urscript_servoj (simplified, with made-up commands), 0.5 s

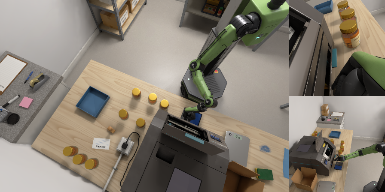R joints 10 43 87 -91 162, 474 -581 77, 64 -42 -64, -74 -56 -37, 0, tips 21 44 80, 17 48 124, 6 44 74, -10 41 66. Torso joints 675. Base. Camera 603 -905 1172, -35 8 -94, 28 96 -2
servoj([0.1661, 0.7437, 1.5232, -1.5831, 2.8206])
rq_move(255)
set_thumb([0.021, 0.044, 0.080])
set_index([0.017, 0.048, 0.124])
set_middle([0.006, 0.044, 0.074])
set_ring([-0.010, 0.041, 0.066])
set_torso([0.675])
set_base([0.000, 0.000, 0.0000])

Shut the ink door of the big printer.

servoj([0.2274, 0.7326, 1.4343, -1.5337, 2.8567])
set_thumb([0.022, 0.045, 0.081])
set_index([0.017, 0.047, 0.125])
set_middle([0.006, 0.043, 0.075])
set_ring([-0.010, 0.040, 0.067])
set_base([0.000, 0.000, 0.0002])
